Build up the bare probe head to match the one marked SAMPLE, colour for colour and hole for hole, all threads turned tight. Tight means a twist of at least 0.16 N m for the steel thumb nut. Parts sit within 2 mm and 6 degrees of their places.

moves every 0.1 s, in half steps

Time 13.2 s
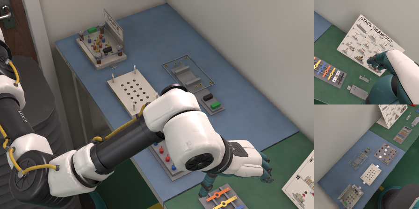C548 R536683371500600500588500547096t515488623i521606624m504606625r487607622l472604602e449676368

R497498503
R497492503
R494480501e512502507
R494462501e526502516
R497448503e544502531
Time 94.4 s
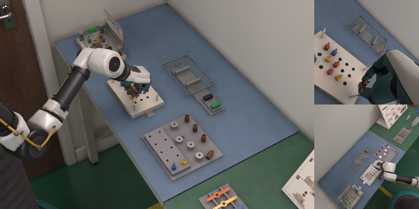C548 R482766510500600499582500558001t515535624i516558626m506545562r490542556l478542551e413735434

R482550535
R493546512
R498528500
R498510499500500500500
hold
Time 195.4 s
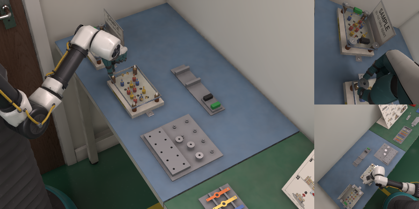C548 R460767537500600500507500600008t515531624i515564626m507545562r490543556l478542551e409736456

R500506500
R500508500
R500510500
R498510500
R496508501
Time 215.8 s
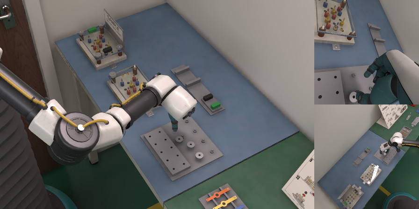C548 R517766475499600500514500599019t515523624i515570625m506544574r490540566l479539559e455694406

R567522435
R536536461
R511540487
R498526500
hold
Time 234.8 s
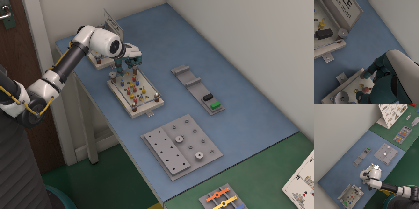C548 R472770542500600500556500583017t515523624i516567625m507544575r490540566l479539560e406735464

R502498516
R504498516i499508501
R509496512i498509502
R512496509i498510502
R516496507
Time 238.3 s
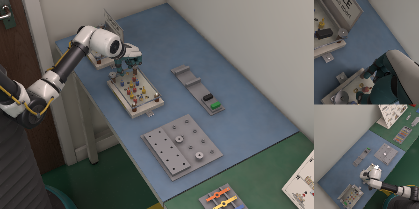C548 R472770542500600500556500583018t515523624i515567625m507544575r490540566l479539560e406735464

R500498516i500507501
R504496516i499508501
R507496513i499510502
R513496511i499511501
R516496508i499512502
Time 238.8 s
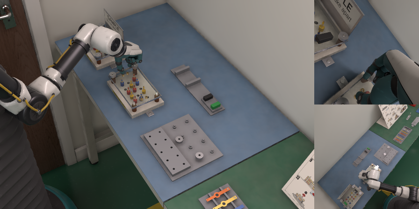C548 R473770545499600500555501583016t515523624i517565624m507544574r490540566l479539560e407734467

R518496506i498514502
R521496501i497516502
R522496497i496517502
R500498502500500500500i496519502
Ri496520502
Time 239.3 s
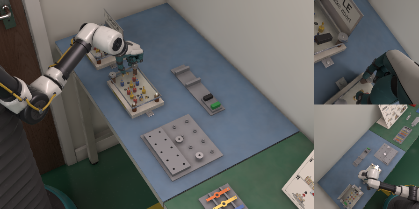C548 R473770545499600500555501584019t515523624i516569626m506544574r490540566l479539560e409734467

Ri495520501
Ri495516500
hold
hold
R505496503i495514499
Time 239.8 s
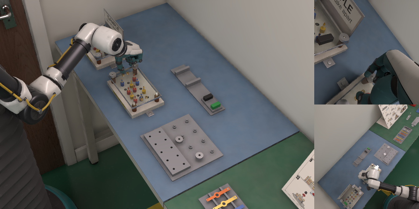C548 R472770545498600500555501584020t515523624i515572626m506544574r490540566l479539560e408734467

R503490503i496513499
R507474496
R517458484500504498500i497511500
R536464452500510498500i498504500
R548480425500514500500i501490500
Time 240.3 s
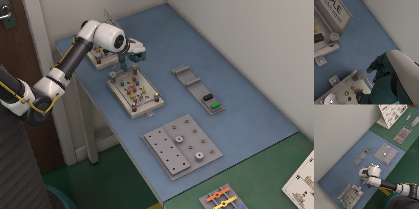C548 R477765540499600500558501581025t515523624i513583625m506544574r490540566l479539560e410734465

R561492401500516500500i502488500
R564494397500518500500i502489500
R564496397500520500500
R563496401500522500500
R562498399498522500500
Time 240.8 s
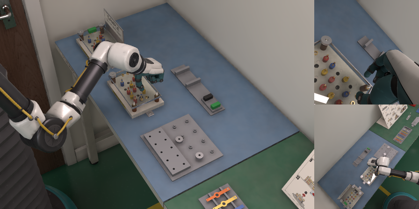C548 R493764515499600500570501571019t515523624i515571626m507544574r490540566l479539560e424732440

R564498398498522500500
R564498398500522498500
R565498400500522498500
R564498398500524500500
R564496398500524500500
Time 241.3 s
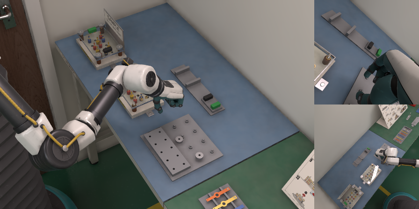C548 R507765492499600500582501558019t515523624i515571626m507544574r490540566l479539560e438719415

R564496398500522500500
R565498400498520499500
R565498400498520500500
R565500400498520500500
R560506406500516500500
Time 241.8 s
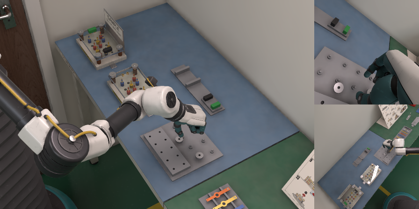C548 R525765465498600500591502541019t515523624i515571626m507544574r490540566l479539560e448697399

R552518416500514498500
R534534445
R513542476
R500530498
hold
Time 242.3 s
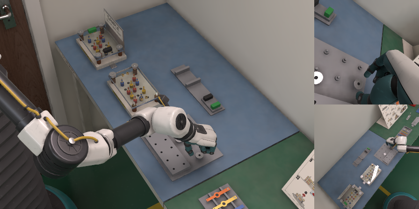C548 R532773456499600500593501537019t515523624i515571626m507544574r490540566l479539560e447699400

hold
hold
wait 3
R499498502
hold
R499496502
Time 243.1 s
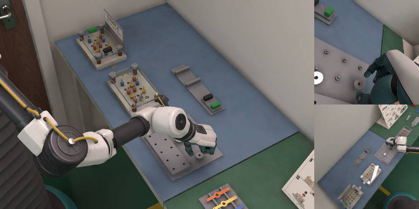C548 R532773456499600500593501537019t515523624i515571626m507544574r490540566l479539560e447700400

hold
hold
R501510504500502500500
R503524503500504498500
R501532504
R499526502
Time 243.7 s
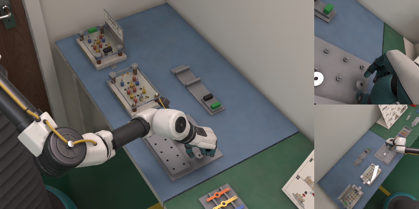C548 R532777456500600500594500535019t515523624i515571626m507544574r490540566l479539560e445705404

R499516502
hold
hold
hold
Rt500504500i500494500
hold
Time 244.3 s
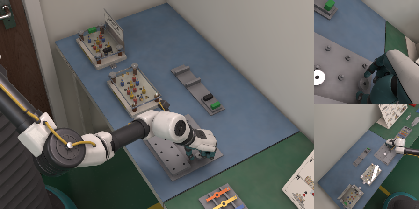C548 R532779456500600500594500535018t515523624i515570626m507544574r490540566l479539560e444707406

Ri500494500
Rt500504500i500494500
Rt500504500i501494500
Rt500504500i500499500
Rt500502500
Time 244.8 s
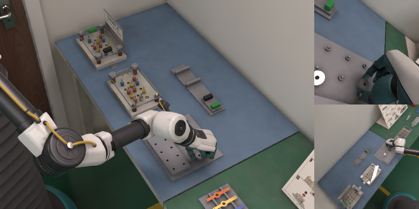C548 R532779456500600500594500535010t515528625i515564626m507544574r490540566l479539560e444707406

Rt500504499i501492498m500500499
Rt501508498i502487497m500500497r500500497l500500498
Rt501511497i502484496
R498494500m500500497r500500497l501500497
R496478501m500500497r500500497
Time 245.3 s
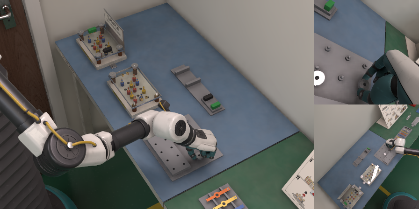C548 R533779456500600500594500535008t515529624i515562626m507544572r490540564l479539558e444707406

R496456501m500500497r500500497l501501498
R491428504500498500500i502487495m500500497r500500497l500500498
R481416515
R456438539500494500500i502489496m500500497r500500497l500500498
R432468561500488500500
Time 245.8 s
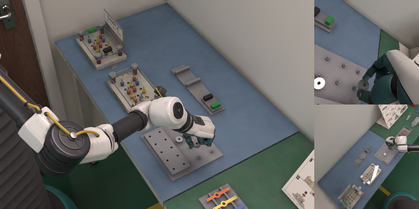C548 R529766459500600500593500537009t515528625i515561625m507544568r490540560l479540554e450692397

R419490573500484500500
R415496576500484502500t502512497m500500497r500501498l500501498
R416496577500482502500
R418496577500482500500
R416496577500482500500m500501498r499501499l500501499
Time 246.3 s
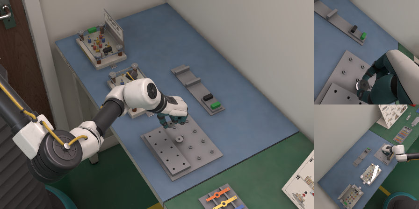C548 R509764477500600500587500550009t515528625i516561625m507544564r491541557l479541552e443703399

R416498577500482500500
R416498577500482500500
R416498577500482500500r500502499
R419498575500484502500
R426500569500486502500
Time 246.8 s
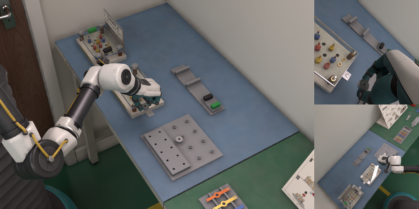C548 R489764496500600500579500562010t515528625i516561625m507545562r490543556l478542551e426725413

R443506553500490500500
R461510536500494500500
R481510517
R493504506
hold
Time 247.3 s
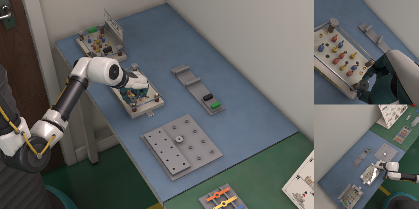C548 R480767504500600500576500565010t515528625i516561625m507545562r490543556l478542551e416733423

Rt502513496
R499496502
R499498504
R501502504
R503506503
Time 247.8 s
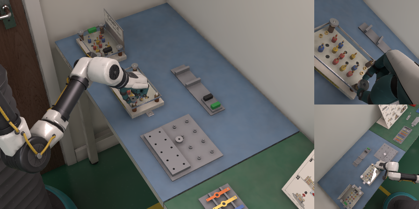C548 R480767504500600500576500565009t515529624i516561626m507545562r490543556l478542551e416733424

R500510502
R499510502
R498510500
R499506502
hold
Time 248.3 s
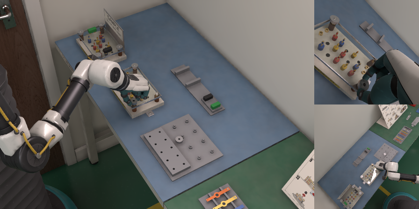C548 R481769504500600500576500565009t515529624i516561626m507545562r490543556l478542551e415733424

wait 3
Rt501506499i501495499
Rt500499500i500499500
Rt500498500i500502500
Rt500496500i499504500
R498498500t500494500i499509500m500500502r500499502l500499501
Rm500497504r500497503l500500503
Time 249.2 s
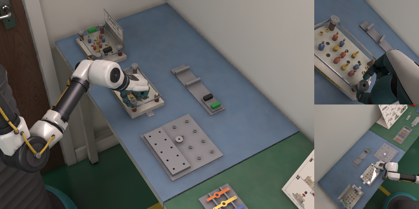C548 R481770504500600500576500565016t515524624i515566626m507545563r490543556l478542551e415733425

Rt500499500i500505500m500500506r500498506l500499503
Rm499500506r500499504l501498506
R498498499m499500506r500500503
R493498497m500499505r500500502l500500503
R490498494m500499504r500500502l500500502
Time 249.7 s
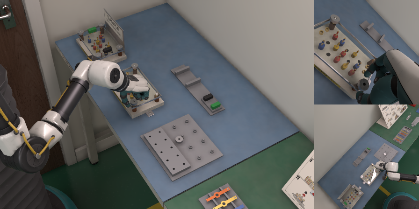C548 R481770504500600500576500565019t515523624i515571626m506544571r490541562l479539557e415733424

R488498493m500500502r500500502
R488498493m500501502r500500502
R488498493r500500502l501500501
R490498492i500498499r500500502
R490498492
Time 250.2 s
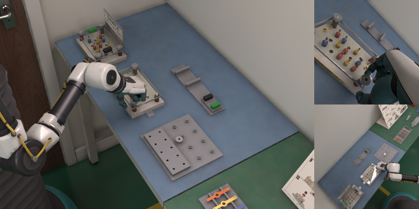C548 R478770502500600500576500565021t515523624i515575626m506544574r490540565l479539559e413733421

R492498492i500494499
R497498488i501492499
R501498485i501489499
R500498484i501487498
R496498484i501486498
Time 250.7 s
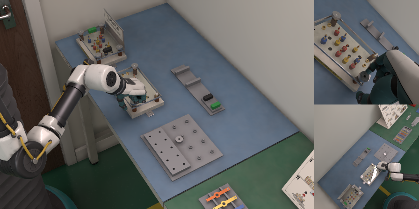C548 R478770500500600500576500566023t515523624i515578626m506544574r490540566l479539560e415732418

R492498485i501485498
R489498486i502484497
R485498489i502483497
R484498492i503484497
R483496496i502491498
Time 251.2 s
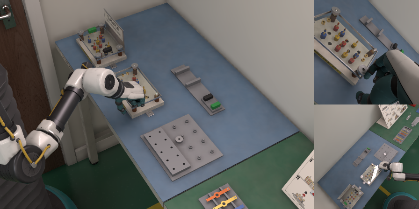C548 R478770496500600500576500565017t515523624i515566624m506544574r490540566l479539560e414730414

R486498501i501498500
R489498505i499507502
R489500507i499509502
R490498509i499508502
R490498511i499508501
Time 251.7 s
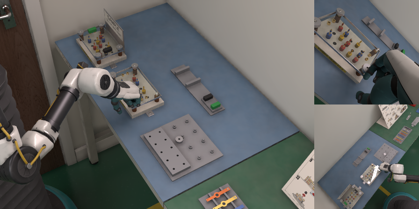C548 R474770496500600500576500565016t515523624i516565624m506544575r490540566l479539560e411731414

R491498514i499508501
R492498518i499508501
R494498520i499509501
R496498519
R502498516i499510502
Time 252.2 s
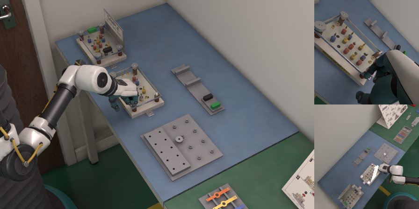C548 R472770499500600500576500565017t515523624i515567625m506544575r490540566l479539560e408733419

R506498515i499510502
R510498516i499511502
R513500513
R516500508i498512501
R517498504
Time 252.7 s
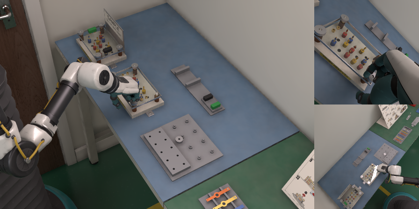C548 R473770502499600500575500566019t515523624i516571626m506544574r490540566l479539560e409734422

R518498500i498509500
R517498494i497507500
R514498490i498501499
R510498489i498497499
R506498490i499494499
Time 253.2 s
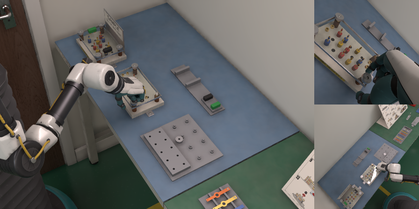C548 R477770501499600500575500566024t515523624i514580626m506544574r490540566l479539560e413733420

R504498489i500492499
R503496487i501490499
R501498485i501489499
R497498486i501488499
R493498487i502486499
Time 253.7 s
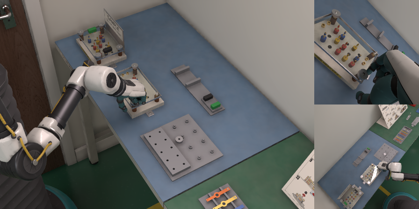C548 R478770499500600500576500566023t515523624i513578625m506544574r490540566l479539560e415731416

R489496488i502486499
R486496491i502485499
R482498494i502485498
R483498498i502489498
R484498504
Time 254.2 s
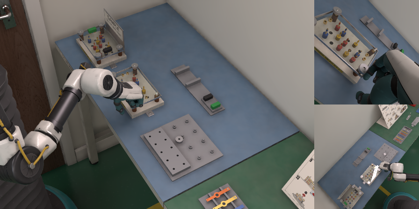C548 R476770496500600500576500565016t515523624i515564624m506544574r490540566l479539560e413730414

R487498507i500504501
R490498509i499508502
R492498510i499509501
R490498511
R491498514i500507501
